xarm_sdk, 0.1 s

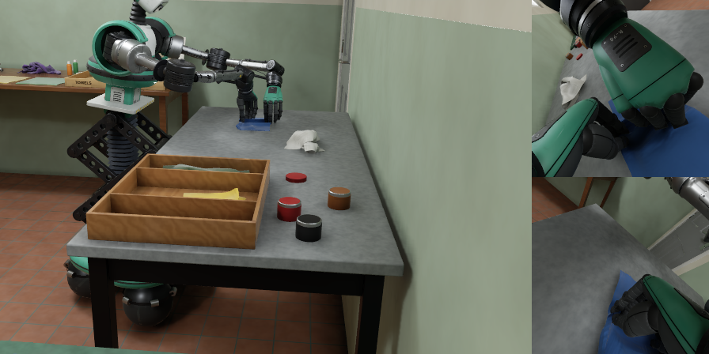R 470 15 859, 1 -1 -100, 1 100 -1, 0, tips 14 39 124, 23 50 126, 3 49 125, -13 47 122, -28 49 109. L 572 12 859, 0 0 -100, 1 100 0, 0, tips 15 -40 124, 21 -53 126, 4 -50 125, -13 -46 122, -28 -49 110. Base. Camera 716 -2116 1325, -6 95 -32, 100 8 3
right.set_servo_cartesian([469.7, 14.6, 858.7, -179.4, 0.6, 179.7])
right.set_gripper_position(0)
right.move_thumb(14.2, 39.0, 124.4)
right.move_index(22.5, 49.7, 125.5)
right.move_middle(3.0, 49.0, 124.9)
right.move_ring(-13.2, 47.0, 121.9)
right.move_little(-27.9, 49.2, 109.1)
left.set_servo_cartesian([572.1, 12.1, 859.3, -180.0, 0.1, 179.4])
left.set_gripper_position(0)
left.move_thumb(14.7, -39.7, 124.5)
left.move_index(21.1, -53.0, 126.4)
left.move_middle(4.3, -49.7, 125.1)
left.move_ring(-12.9, -46.5, 121.8)
left.move_little(-27.6, -49.0, 109.5)
base.move(0.0, 0.0, 0.0)

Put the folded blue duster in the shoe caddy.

right.set_servo_cartesian([469.4, 14.6, 879.5, -179.5, 0.5, 179.7])
right.move_thumb(19.4, 72.2, 107.5)
right.move_index(18.4, 30.8, 116.4)
right.move_middle(4.7, 40.1, 120.1)
right.move_ring(-13.0, 46.4, 121.7)
right.move_little(-27.7, 50.0, 109.1)
left.set_servo_cartesian([573.5, 12.6, 881.0, -180.0, 0.2, 179.4])
left.move_thumb(19.4, -73.0, 107.5)
left.move_index(19.2, -30.9, 116.2)
left.move_middle(4.9, -41.4, 120.8)
left.move_ring(-12.9, -46.4, 121.7)
left.move_little(-27.6, -49.8, 109.5)
base.move(0.1, 0.1, 0.0)
